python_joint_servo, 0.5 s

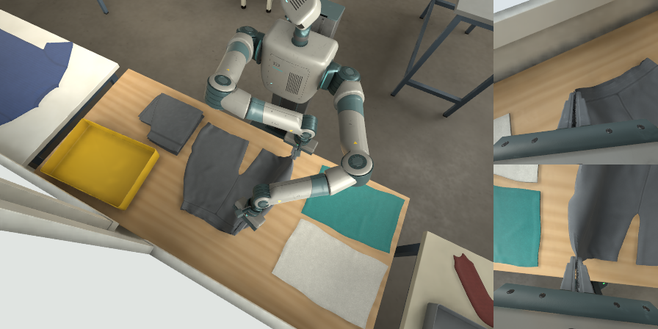R joints 110 -10 -97 100 107 -77 108, 403 194 932, 0 0 -100, -1 -100 0, 4. L joints 100 27 -110 83 77 -50 46, 821 119 883, 52 -17 -84, -32 -95 0, 4. Torso joints 606. Base. Camera 937 221 1986, -34 -17 -92, -48 88 1
right.servo_j([1.917, -0.173, -1.690, 1.748, 1.876, -1.339, 1.878])
right.gripper.move(0.004)
left.servo_j([1.747, 0.472, -1.923, 1.456, 1.342, -0.875, 0.809])
left.gripper.move(0.004)
torso.move(0.606)
base.move(0.000, 0.000, 0.000)

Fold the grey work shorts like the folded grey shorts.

right.servo_j([1.986, 0.021, -1.600, 1.911, 1.940, -1.369, 1.868])
left.servo_j([1.810, 0.367, -1.939, 1.439, 1.320, -0.985, 1.024])
left.gripper.move(0.002)
